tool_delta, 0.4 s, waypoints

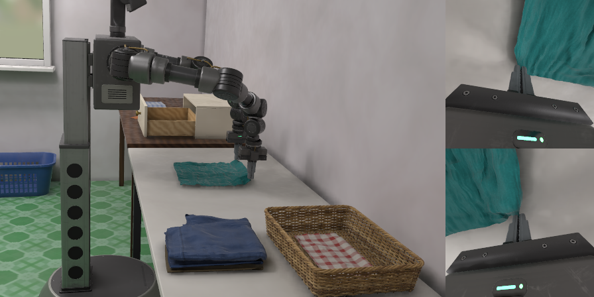R 154 620 2029, -1 100 0, 99 1 16, 2. L 106 621 2319, 0 100 0, -98 0 -17, 2. Base. Camera 666, 1 24 97, 100 -6 0

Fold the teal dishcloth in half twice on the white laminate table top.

R500489482499500500501 L498511482501500500502 B500500500
